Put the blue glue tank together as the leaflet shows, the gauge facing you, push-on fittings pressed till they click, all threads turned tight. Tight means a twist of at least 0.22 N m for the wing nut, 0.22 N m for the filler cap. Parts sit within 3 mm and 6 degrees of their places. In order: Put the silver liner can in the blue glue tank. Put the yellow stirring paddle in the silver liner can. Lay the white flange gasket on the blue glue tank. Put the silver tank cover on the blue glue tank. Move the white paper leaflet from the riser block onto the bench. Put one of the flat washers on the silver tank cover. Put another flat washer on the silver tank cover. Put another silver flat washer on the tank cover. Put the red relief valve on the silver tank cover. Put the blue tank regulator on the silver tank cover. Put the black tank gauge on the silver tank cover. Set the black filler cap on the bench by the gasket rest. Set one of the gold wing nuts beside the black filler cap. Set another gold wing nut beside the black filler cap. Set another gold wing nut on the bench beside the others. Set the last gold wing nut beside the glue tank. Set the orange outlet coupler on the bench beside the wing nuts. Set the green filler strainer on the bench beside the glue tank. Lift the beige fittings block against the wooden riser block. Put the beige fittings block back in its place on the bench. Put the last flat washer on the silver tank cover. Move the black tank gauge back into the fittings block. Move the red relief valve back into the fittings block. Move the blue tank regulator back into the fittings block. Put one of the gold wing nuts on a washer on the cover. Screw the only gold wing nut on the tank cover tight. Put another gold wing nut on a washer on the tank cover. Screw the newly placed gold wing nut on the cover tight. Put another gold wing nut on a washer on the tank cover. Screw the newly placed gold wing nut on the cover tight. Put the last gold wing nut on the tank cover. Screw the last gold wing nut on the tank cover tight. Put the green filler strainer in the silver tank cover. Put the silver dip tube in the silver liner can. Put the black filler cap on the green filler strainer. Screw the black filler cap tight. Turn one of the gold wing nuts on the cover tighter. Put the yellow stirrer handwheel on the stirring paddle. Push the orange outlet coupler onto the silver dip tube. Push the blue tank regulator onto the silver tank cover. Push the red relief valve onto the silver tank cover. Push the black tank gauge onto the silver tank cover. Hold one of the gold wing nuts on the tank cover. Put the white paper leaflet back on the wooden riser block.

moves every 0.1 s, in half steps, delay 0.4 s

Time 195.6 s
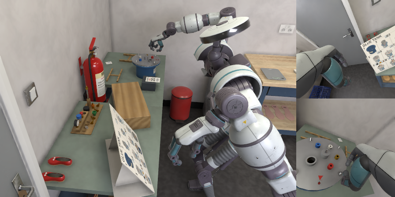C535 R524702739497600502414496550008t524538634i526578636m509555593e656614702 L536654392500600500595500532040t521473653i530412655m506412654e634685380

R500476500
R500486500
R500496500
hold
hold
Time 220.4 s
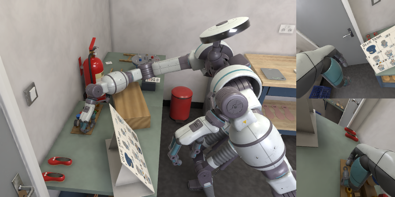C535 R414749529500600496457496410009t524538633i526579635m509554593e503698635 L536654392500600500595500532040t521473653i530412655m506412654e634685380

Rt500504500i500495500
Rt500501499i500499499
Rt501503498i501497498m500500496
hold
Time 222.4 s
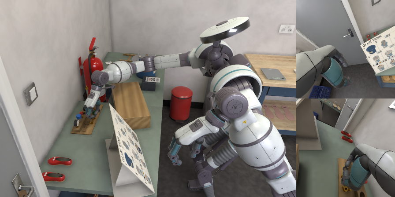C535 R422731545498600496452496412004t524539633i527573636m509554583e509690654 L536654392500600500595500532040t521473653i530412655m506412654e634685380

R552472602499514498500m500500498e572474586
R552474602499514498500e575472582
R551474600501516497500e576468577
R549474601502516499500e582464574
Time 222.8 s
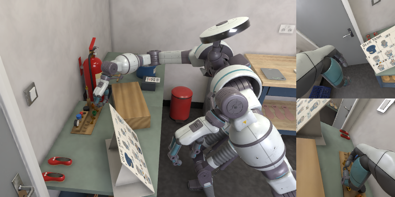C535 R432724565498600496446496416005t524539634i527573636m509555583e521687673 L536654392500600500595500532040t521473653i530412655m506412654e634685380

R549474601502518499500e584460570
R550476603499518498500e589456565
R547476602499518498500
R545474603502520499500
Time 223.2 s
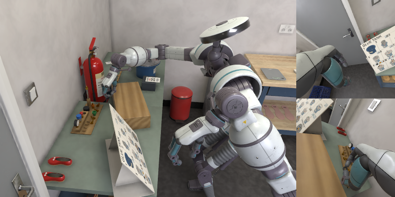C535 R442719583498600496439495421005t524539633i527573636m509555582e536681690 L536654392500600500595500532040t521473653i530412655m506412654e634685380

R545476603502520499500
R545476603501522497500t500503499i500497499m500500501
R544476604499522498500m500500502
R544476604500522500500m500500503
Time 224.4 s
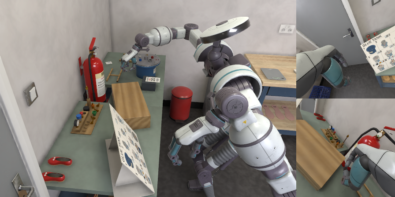C535 R470704649497600498411496455005t524539633i527573636m509555584e595648718 L536654392500600500595500532040t521473653i530412655m506412654e634685380

R530486612502516499500
R525486612500516500500
R524486610500514500500
R521490612502512499500e536488494
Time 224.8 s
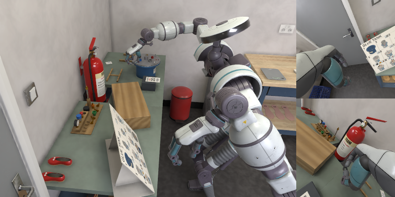C535 R477700671497600498405496468005t524539633i527573636m509555584e611637718 L536654392500600500595500532040t521473653i530412655m506412654e634685380

R520492615502512499500e529494495
R515496615502510499500e517500498
R514498616502510499500e511502499
R508506614502510499500i501496498
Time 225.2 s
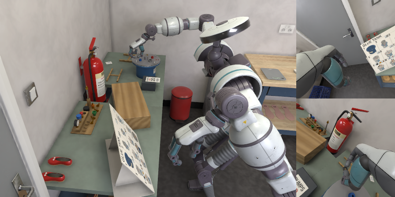C535 R483697694497600498402496478005t524539633i527573636m509555584e621630716 L536654392500600500595500532040t521473653i530412655m506412654e634685380

R504514612503510501500t501504499
R499526606503508501500m500500499
R496536589502506499500m500500498
R496546555500504500500m500500497
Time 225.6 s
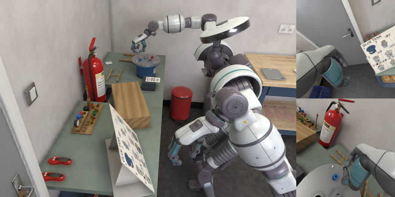C535 R486696717497600499401497486005t524539633i527573636m509555584e625630716 L536654392500600500595500532040t521473653i530412655m506412654e634685380

R497542524
R499522507503502501500
R500504500t500503498i500497498
Rm500500502
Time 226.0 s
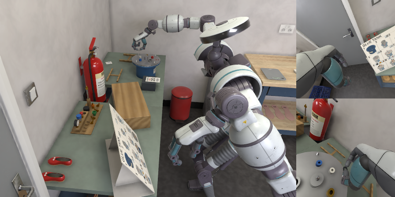C535 R487700739497600499400497491005t524539634i527573636m509555584e622633717 L536654392500600500595500532040t521473653i530412655m506412654e634685380

hold
R500502500t500503499m500500503
R499506498
R501508497
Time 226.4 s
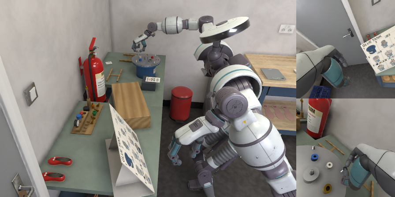C535 R486706742497600500400497493005t524539634i527573636m509555581e621634717 L536654392500600500595500532040t521473653i530412655m506412654e634685380

R501510497
R499510498
R496510500
R495510503
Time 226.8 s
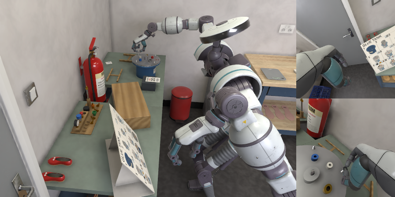C535 R486706742497600500400497493005t524539634i527573636m509555584e621634717 L536654392500600500595500532040t521473653i530412655m506412654e634685380

R498508501
R500506500
hold
hold
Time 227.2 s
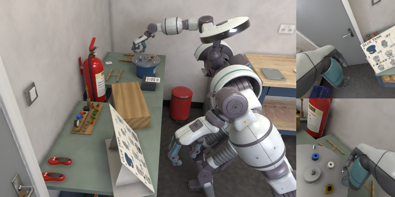C535 R486708742497600500400497493005t524539634i527573635m509555584e620634717 L536654392500600500595500532040t521473653i530412655m506412654e634685380

hold
R500508500
R500514500
R500518500
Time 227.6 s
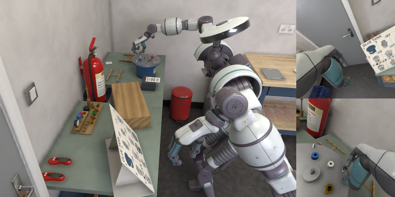C535 R486709742497600500400497493004t523539634i527572635m509555584e620634717 L536654392500600500595500532040t521473653i530412655m506412654e634685380

R500514500
R500510500
Rt501502499i500499499
Rt500501500i500499500
Rt500499500i500501500
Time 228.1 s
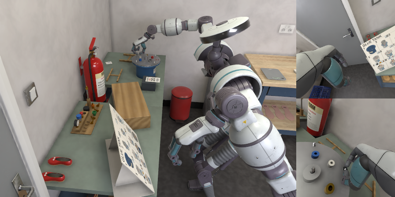C535 R486711742497600500400497492004t523539634i527572635m509555584e620635717 L536654392500600500595500532040t521473653i530412655m506412654e634685380

hold
Rt500498500i500502500
Rt500497500i499504500m500500502
Rt500496500i499506500m500499505
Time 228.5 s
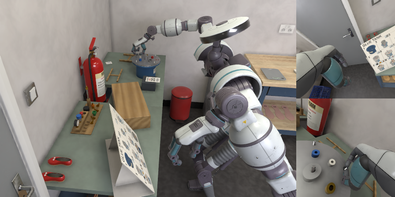C535 R486713742497600500400497492004t524539633i527573635m509555584e619635717 L536654392500600500595500532040t521473653i530412655m506412654e634685380

Rt500498500m500499506
Rt501500500m500500505
Rm500500503
R500496500m500500502
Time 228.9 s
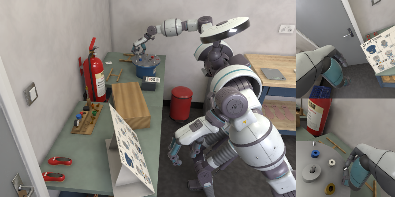C535 R486713742497600500400497493006t523538634i527574635m509555585e619635717 L536654392500600500595500532040t521473653i530412655m506412654e634685380

R500482500
R500468500
R500460500
R499462498
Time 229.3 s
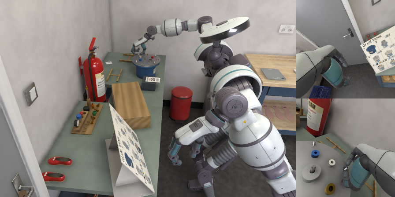C535 R486713742497600500400497493011t524536634i526580635m509554591e619635717 L536654392500600500595500532040t521473653i530412655m506412654e634685380

R500476500
R500492500
hold
hold
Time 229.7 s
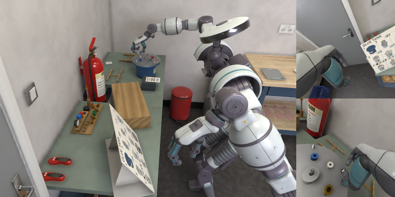C535 R486708742497600500400497493010t524536633i526580635m509554592e620634717 L536654392500600500595500532040t521473653i530412655m506412654e634685380

hold
Rt500497505i499506507m500500506
Rt500484515i500521517m499503525
Rt501469520i504538519m498528551
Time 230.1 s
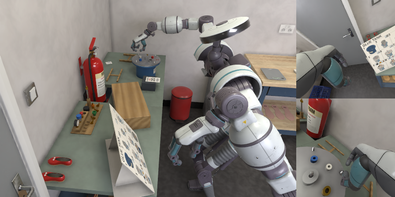C535 R486705742497600500400497492010t524536633i526580635m509554592e621634717 L536654392500600500595500532040t521473653i530412655m506412654e634685380

Rt500457513i507541510m499567554
Rt499465504i506525502m501565536
Rt497480498i505509499m503550511
Rt497492498i503505499m502522500
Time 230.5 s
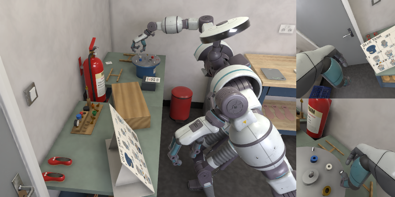C535 R486705742497600500400497493026t524528644i525593648m508554608e621634717 L536654392500600500595500532040t521473653i530412655m506412654e634685380

hold
Rm500504500
Rt500499500
hold
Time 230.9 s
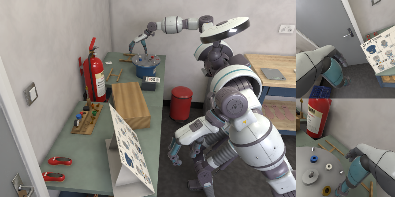C535 R486705742497600500400497492117t523488652i532626654m509624655e621634717 L536654392500600500595500532040t521473653i530412655m506412654e634685380

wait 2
R498478485t500510502i500493501m500496500
R496456463t500513502i500490501m500493500e511498499
R493444433t500515501i500488500m500490500e512492498
R488450408t500513500i500490500m500489500
R485462394t500511500i500490500m500489500
